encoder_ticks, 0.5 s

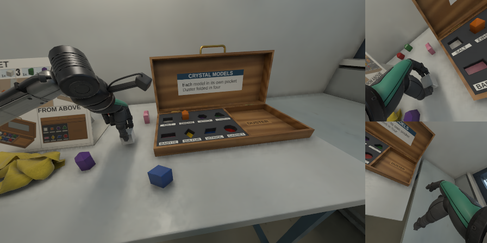R joints 116 81 -43 102 87 -101 18, 520 -418 189, 1 0 -100, 100 1 1, 96, tips 15 -12 123, 23 106 124, 6 106 125, -10 40 66, -21 39 60. L joints 112 58 -65 118 61 -101 69, 587 225 48, 0 2 -100, -94 -33 -1, 31, tips 15 -24 124, 24 -70 125, 6 -70 125, -9 -41 57, -21 -40 53. Torso joints 44. Base. Head 6 5. Camera 293 10 267, 85 10 -51, 9 -99 -5
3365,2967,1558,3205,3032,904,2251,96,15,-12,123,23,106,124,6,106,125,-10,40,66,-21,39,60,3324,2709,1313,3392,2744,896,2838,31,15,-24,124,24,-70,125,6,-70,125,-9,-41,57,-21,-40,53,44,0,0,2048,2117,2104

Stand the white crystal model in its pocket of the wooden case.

3366,2966,1559,3204,3032,903,2251,96,15,-12,123,23,106,124,5,106,125,-10,40,66,-21,39,60,3420,2575,1317,3234,2764,846,2776,16,17,-45,118,23,-59,123,6,-60,122,-10,-43,56,-21,-42,52,44,0,0,2048,2117,2104
